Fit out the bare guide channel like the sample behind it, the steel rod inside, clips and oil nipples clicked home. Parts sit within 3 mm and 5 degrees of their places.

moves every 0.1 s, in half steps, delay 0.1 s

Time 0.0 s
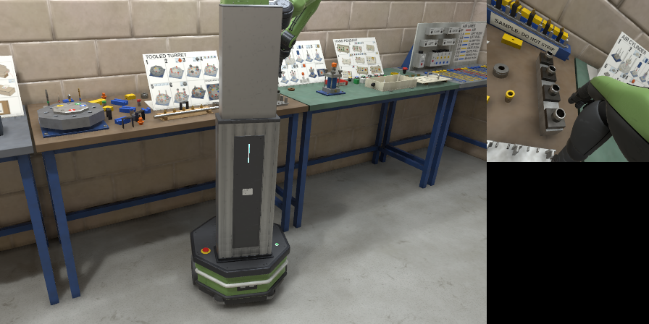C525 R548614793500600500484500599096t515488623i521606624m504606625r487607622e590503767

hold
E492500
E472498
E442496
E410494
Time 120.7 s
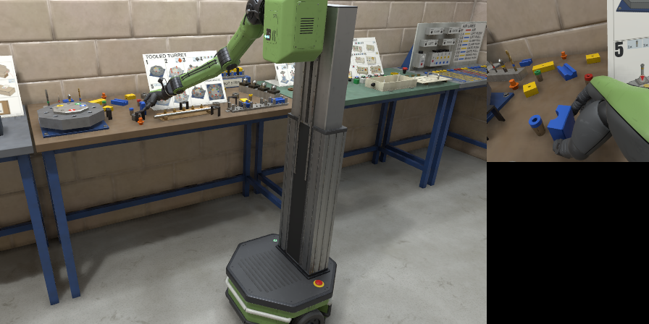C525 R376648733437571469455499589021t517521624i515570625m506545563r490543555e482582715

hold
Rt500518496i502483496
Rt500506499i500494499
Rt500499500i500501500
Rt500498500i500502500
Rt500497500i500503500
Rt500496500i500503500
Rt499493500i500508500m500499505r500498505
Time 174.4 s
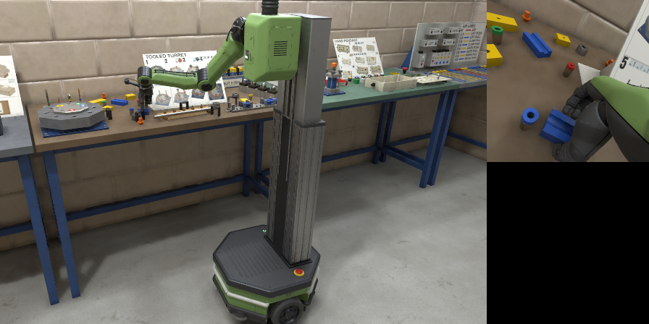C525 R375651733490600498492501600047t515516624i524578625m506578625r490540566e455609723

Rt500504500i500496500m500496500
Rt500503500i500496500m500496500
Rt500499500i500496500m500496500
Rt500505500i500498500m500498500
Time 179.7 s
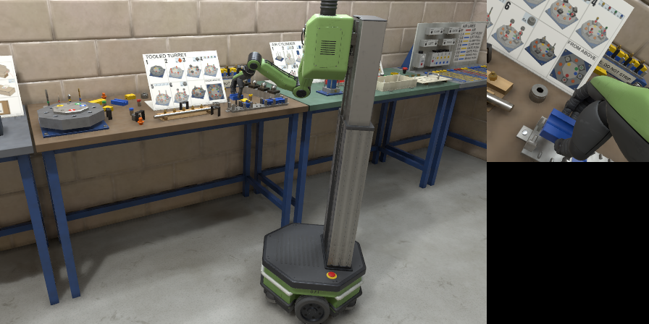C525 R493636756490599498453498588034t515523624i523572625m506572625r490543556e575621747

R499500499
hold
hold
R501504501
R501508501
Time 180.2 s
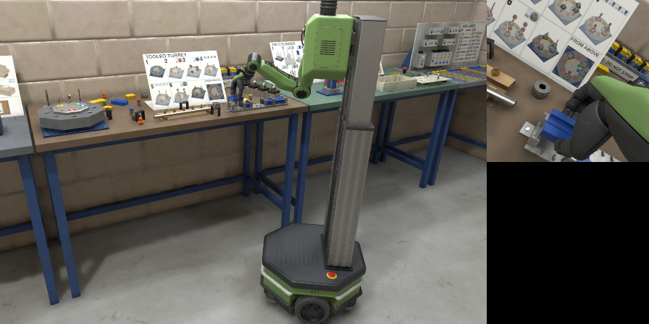C525 R493637756491600497453499588034t515523624i523572625m506572625r490543556e575622747

R500510503
R500510503
R501508501
R501506499
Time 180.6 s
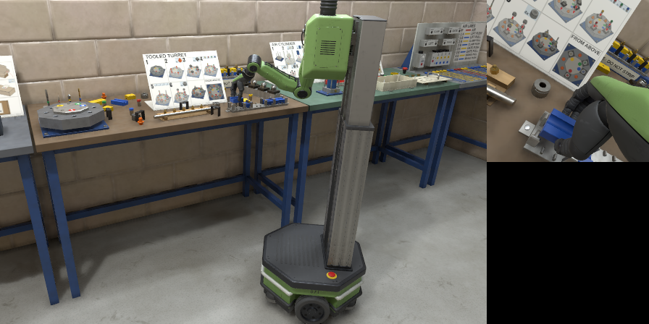C525 R493639756491600497453499588034t515523624i523572625m506572625r490543556e576622747

R500504500
R500506500500500500500
R500506500
R501506499
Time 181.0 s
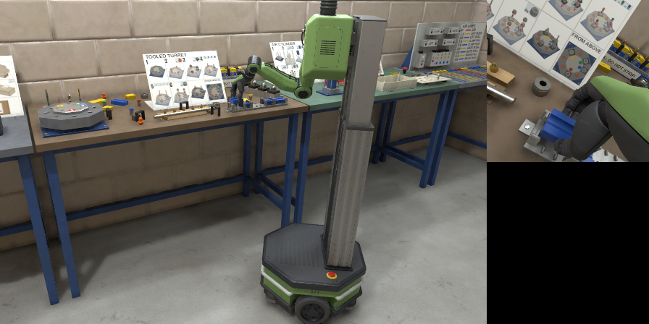C525 R493640757491600496453499588034t515523624i523572625m506572625r490543556e577622747

hold
R499502499500500500500
R499500499
hold
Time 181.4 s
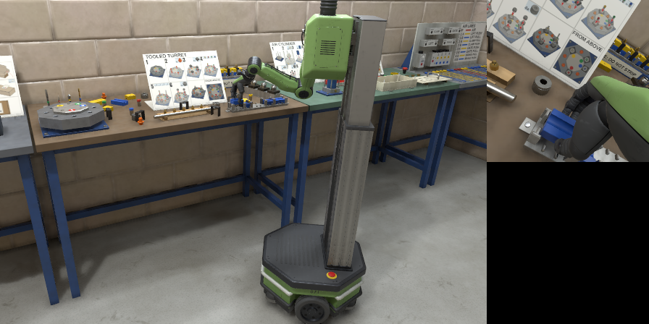C525 R493641757491600496453499588034t515523624i523572625m506572625r490543556e577622746

hold
hold
R500502500500500497500
R500506503499502496500
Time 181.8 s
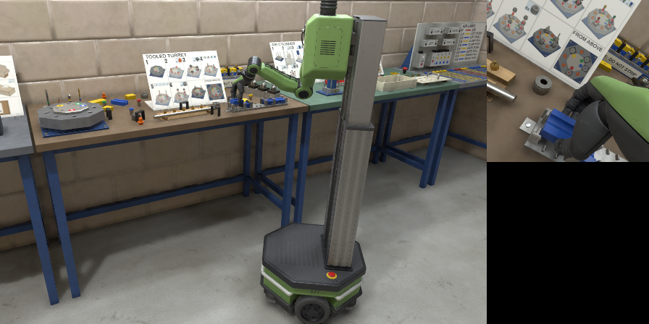C525 R493641757491600496453499588034t515523624i523572625m506572625r490543556e577622746

R500510503
R501510501499502499500
R501510501i500486497r500501500
R501512501
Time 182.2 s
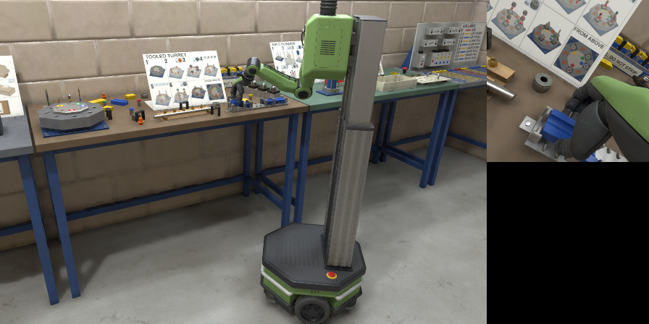C525 R493643757493600495454501589034t515522624i523571625m506572625r490543556e577622746

R501512499
R500512500500500500500
R500510500500500500500
R500510500
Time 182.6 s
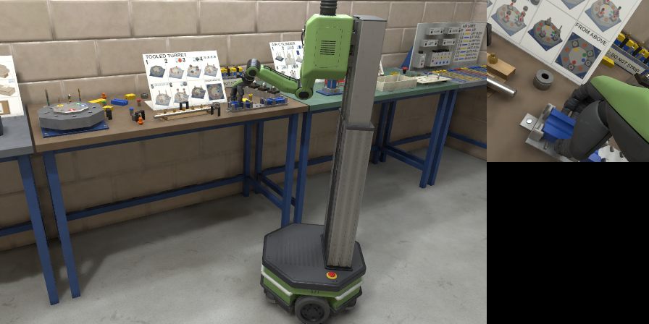C525 R493645757493600494453502588034t516522624i525571625m506571625r490543556e578623745

R500512500500500500500
R500512500
R500508500500500500500
hold
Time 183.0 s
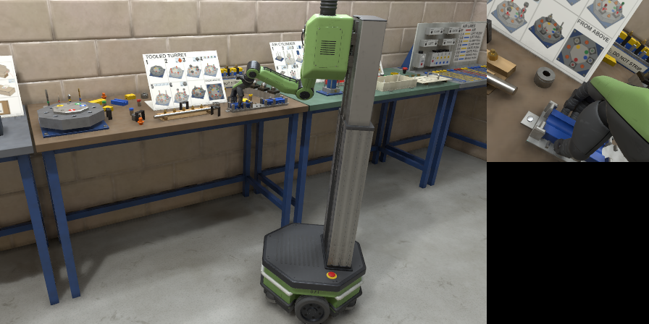C525 R493647757493600494453502588034t516522624i525571625m506571625r490544556e579623745

hold
R500504500
R500502500t501522494i498490498m499490497
Rt500508498i499497499m500496499
Rt500499500i500501500m500501500
Rt500498500i501502500m500502500
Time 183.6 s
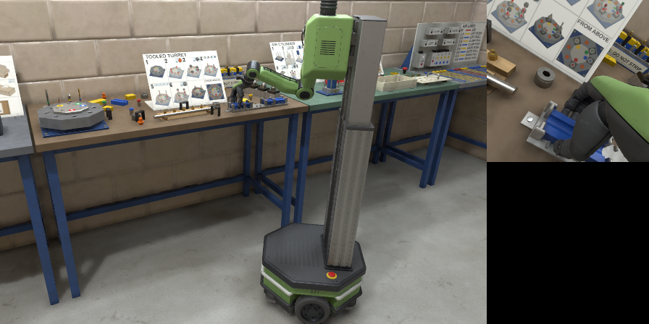C525 R493647757493600494453502588036t516520624i525571625m506571625r490544556e579623745

R500500500t500498500i501503500m500504500
Rt500497500i500504500m500505500
hold
Ri500502500m500503501
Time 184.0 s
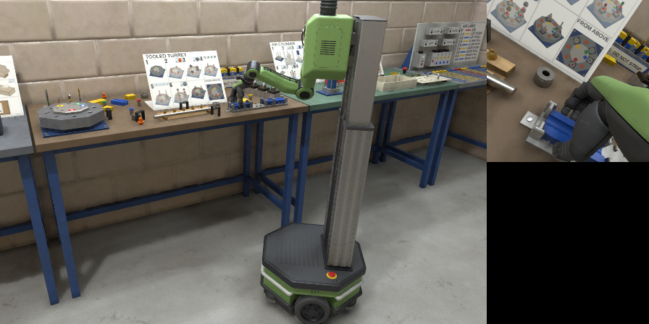C525 R493647757493600494453502588043t516517624i525575625m506575624r490544556e579623745

R499498499t500496500i500504500m500505501r500499503
R499480499503500500500t500495500i499506500m500505500r500497506
R501460499t499496500m500504500r500497507
R500452500504502499500r500499505
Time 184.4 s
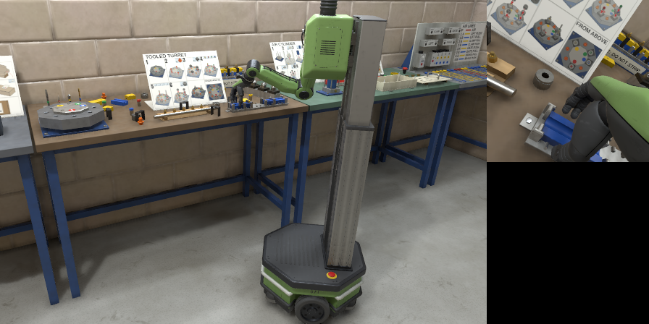C525 R493645757493600495453501588053t516512624i525580625m507581625r490541560e578623745

R500456500r500500504
R500472500
R500490500500500500500
R500500500500500500500
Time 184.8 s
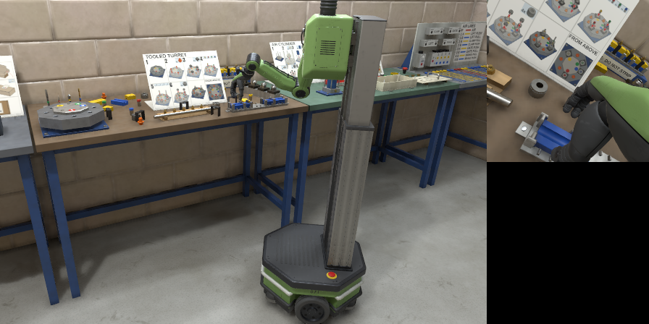C525 R493637757494600497454500589056t515511624i524582625m507582625r490541565e574622747

Rr500500501
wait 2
B502500501
B508500505
B517500509
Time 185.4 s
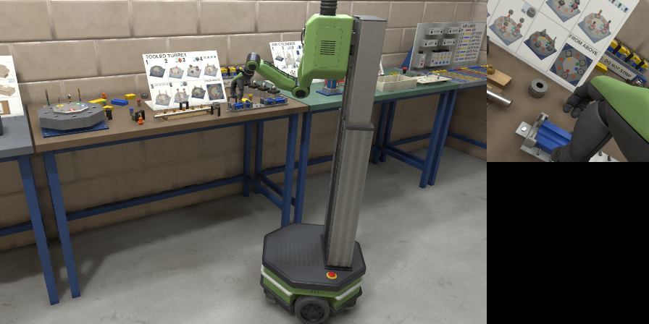C525 R493637757494600497454500589056t515511624i524582625m507582625r490541566e574622747

B527500514
B536501518
B543501522
R496500498 B550501525
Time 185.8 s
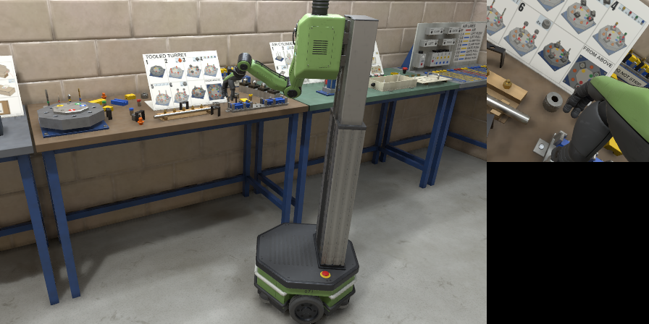C525 R479637754494600497451500587056t515511624i524582625m507582625r490541566e560622747

B556501528
B562502532
B565502534
B568502535
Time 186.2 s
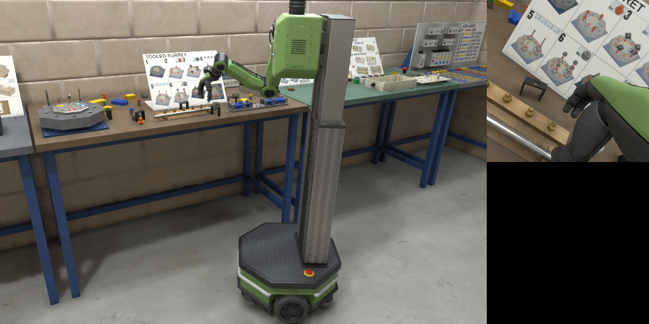C525 R447637746494600496443500582056t515511624i524582625m507582625r490541566e528622746

B569502535
B570502536
B569502536
B567502535
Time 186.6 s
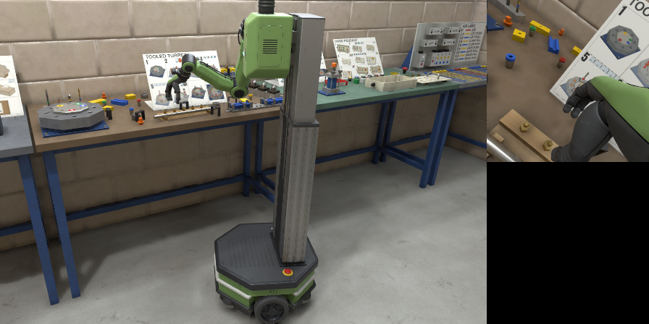C525 R409637732495600495435500576056t515511624i524582625m507582625r490541566e490622741

B564502533
B559502530
B553502527
B546501523
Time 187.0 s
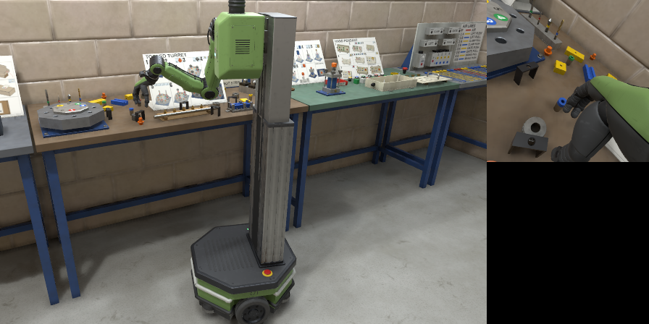C525 R374637715495600495428500569056t515511624i524582625m507582625r490541566e454622732

B539501519
B531501516
R503498501 B522501512
B513501505
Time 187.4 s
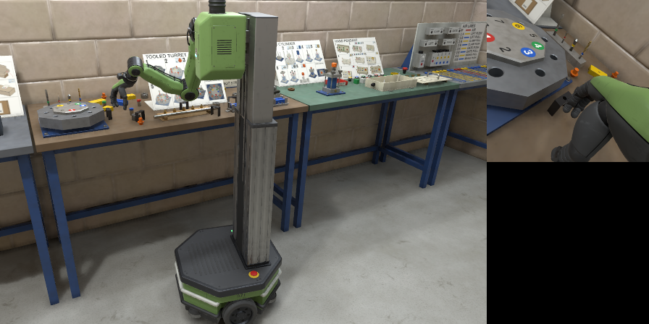C525 R354637702496600495423500564056t515511624i524582625m507582625r490541566e432622725

R505498502
hold
hold
hold
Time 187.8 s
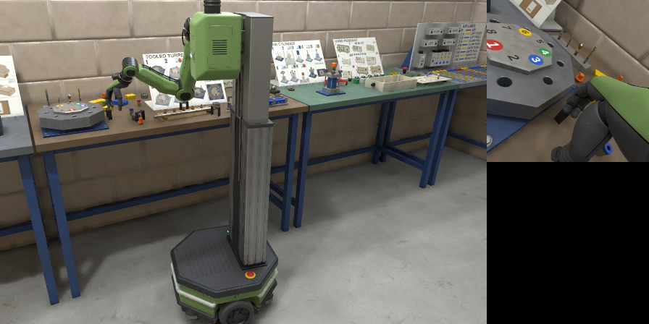C525 R351637701495600495423500564056t515511624i524582625m507582625r490541566e429622724

hold
hold
hold
R492494520503508501500 B500500500
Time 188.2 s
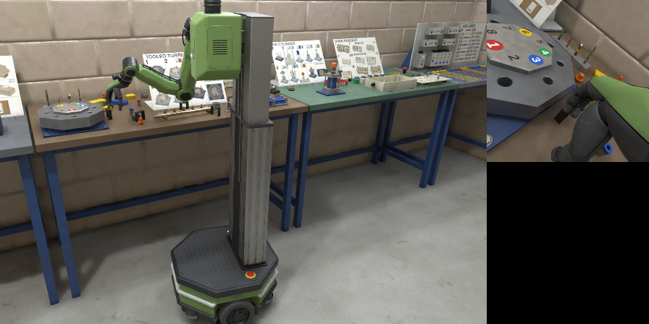C525 R350637701495600495423500564056t515511624i524582625m507582625r490541566e429622724

R479490543507516502500
R468490571509526501500
R461492593511536500500
R459492606511544500500
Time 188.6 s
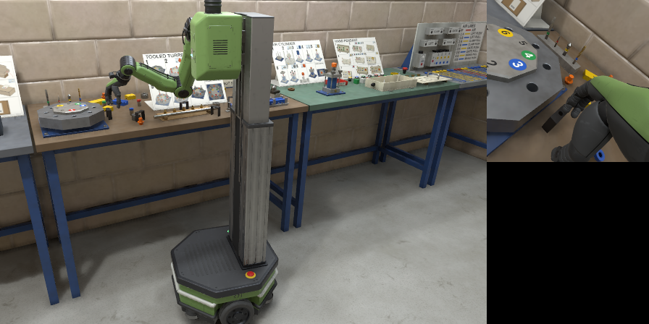C525 R347636709494600499430497572056t515511624i524582625m507582625r490541566e425618728

R461492611508548499500
R464494613506552500500
R466496614504554501500
R471496616502558499500
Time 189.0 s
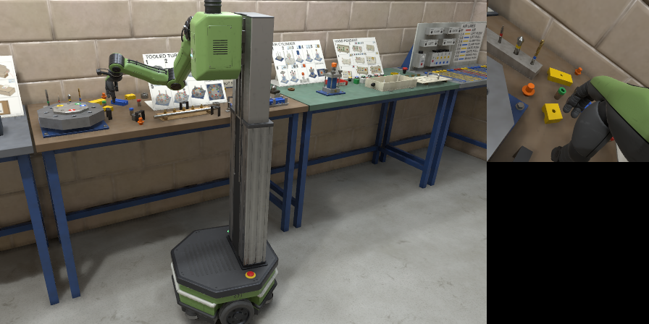C525 R337635736497600507464492593056t515511624i524582625m507582625r490541566e414608734

R477498614499560498500
R486500609496562499500
R492504603494560502500
R501508593494556502500
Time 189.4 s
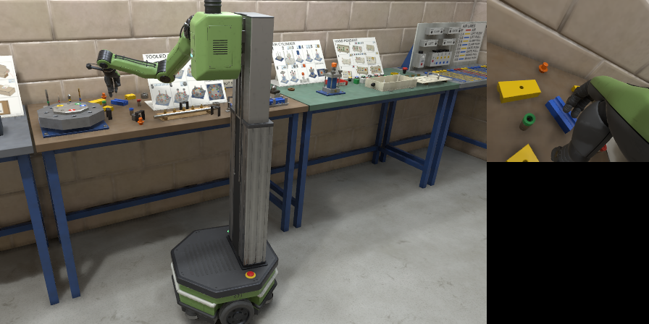C525 R332635757500600506503494600056t515511624i524582625m507582625r490541566e405601734

R507512580494550502500
R512518557496538501500
R512522534498522501500
R509516514500510500500
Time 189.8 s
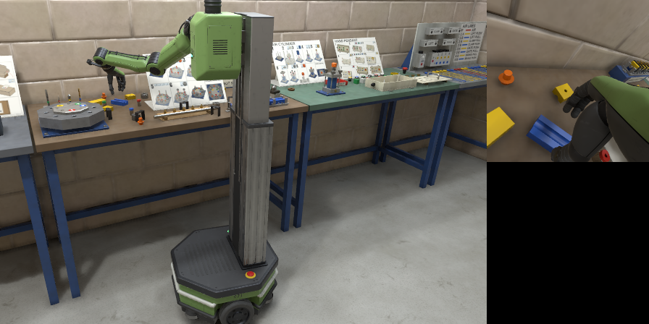C525 R333637774500600500538499592056t515511624i524582625m507582625r490541566e396593734

hold
hold
hold
R500516494501500502500
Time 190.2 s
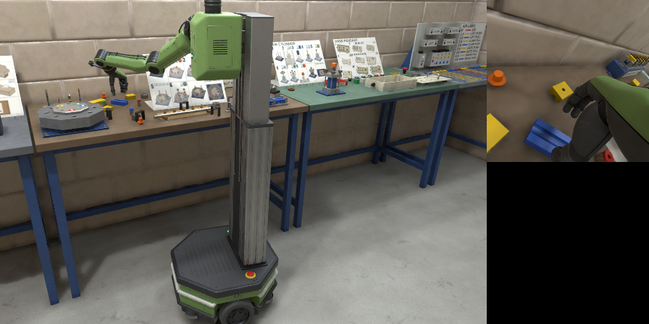C525 R334639776500600500542500591056t515511624i524582625m507582625r490541566e396592734

R499532490501500504500
R501538491501500504500
R501536496502500506500t500504500i500497500m500497500
R501534497t500508500i499496500r500500499
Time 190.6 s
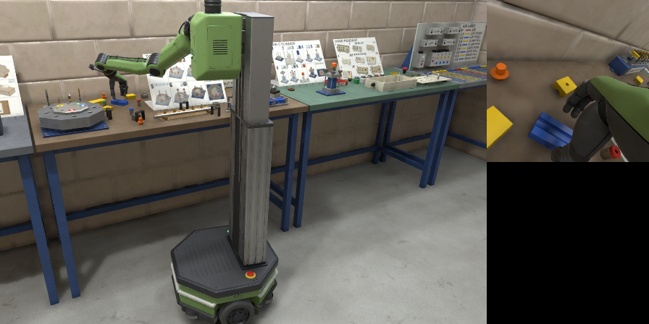C525 R334645774498600501542500591056t515511624i524582625m507582625r490541566e397595733

R502528499501500504500t500503500r500499500
R500514500t500504500i500495500m500495500
Rt500504500i500495500
Ri500496500m500495500
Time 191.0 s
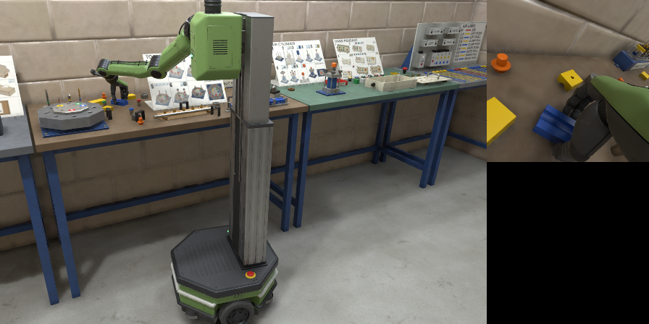C525 R334650774496600502542500591046t515517624i523577625m507578625r490540566e398597732

Rt500504500i500496500m500495500r500501500
Rt500504500i500496500m500495500
Rt500499500i500496500m500501500
Rt501510498m500496499r500500499
